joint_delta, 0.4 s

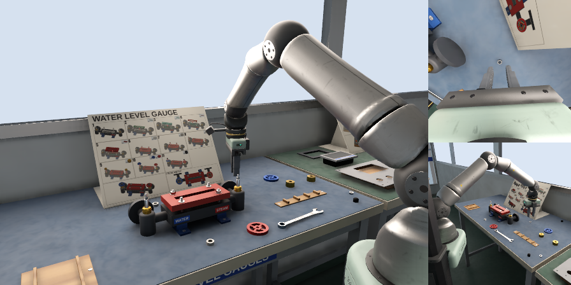R joints 46 51 -20 76 18 56 96, 373 -532 913, 0 0 -100, 25 -97 0, 27. Torso joints 544. Camera 321 472 1262, 12 -96 -24, -99 -12 0

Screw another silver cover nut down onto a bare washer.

R493520488504522481559500
